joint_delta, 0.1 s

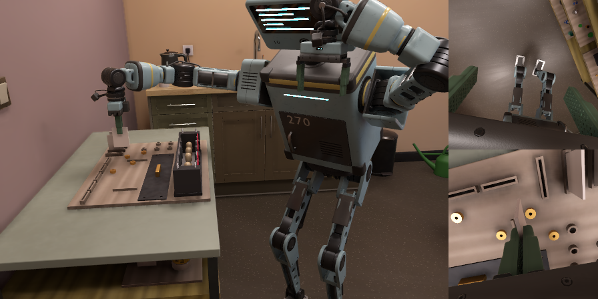R joints -45 112 77 63 94 -94 41, 515 -614 134, 1 -1 -100, -73 -68 0, 3. L joints 146 36 -73 103 122 -115 78, 401 161 353, 0 0 -100, 0 -100 0, 110. Torso joints 388. Base. Camera 1320 579 546, -72 -60 -34, -63 78 -3

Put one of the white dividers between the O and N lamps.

R523498494603513487600497 B500500500
